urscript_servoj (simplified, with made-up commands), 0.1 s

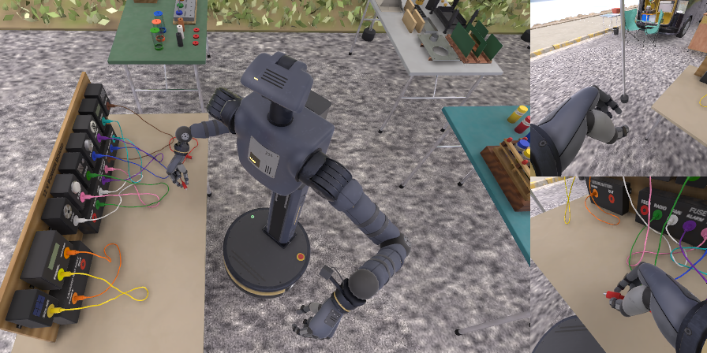R joints -43 7 39 125 62 -67 3, 244 -339 856, 5 57 -82, 92 -35 -19, 3, tips 16 34 125, 16 60 126, 7 45 64, -10 42 58, -22 41 52. L joints -23 52 48 130 74 -77 43, 402 394 1115, 18 -49 -85, -94 -35 0, 14, tips 15 -26 125, 15 -67 125, 7 -43 74, -10 -40 66, -21 -39 60. Torso joints 782. Base. Camera 625 393 2057, -46 -34 -82, -66 75 6
right: servoj([-0.7503, 0.1268, 0.6877, 2.1837, 1.0843, -1.1672, 0.0469])
right: rq_move(247)
right: set_thumb([0.016, 0.034, 0.125])
right: set_index([0.016, 0.060, 0.126])
right: set_middle([0.007, 0.045, 0.064])
right: set_ring([-0.010, 0.042, 0.058])
right: set_little([-0.022, 0.041, 0.052])
left: servoj([-0.4096, 0.9091, 0.8346, 2.2626, 1.2985, -1.3499, 0.7430])
left: rq_move(219)
left: set_thumb([0.015, -0.026, 0.125])
left: set_index([0.015, -0.067, 0.125])
left: set_middle([0.007, -0.043, 0.074])
left: set_ring([-0.010, -0.040, 0.066])
left: set_little([-0.021, -0.039, 0.060])
set_torso([0.782])
set_base([0.000, 0.000, 0.0000])

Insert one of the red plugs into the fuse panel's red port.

right: servoj([-0.6567, 0.2040, 0.5228, 2.2483, 0.7704, -1.1811, 0.4573])
right: rq_move(255)
right: set_thumb([0.017, 0.048, 0.120])
right: set_index([0.018, 0.047, 0.121])
right: set_ring([-0.010, 0.043, 0.057])
right: set_little([-0.022, 0.042, 0.051])
left: servoj([-0.4105, 0.9070, 0.8331, 2.2599, 1.2978, -1.3477, 0.7393])
left: set_middle([0.006, -0.043, 0.075])
left: set_little([-0.021, -0.039, 0.059])
set_torso([0.783])
set_base([0.000, 0.000, 0.0001])
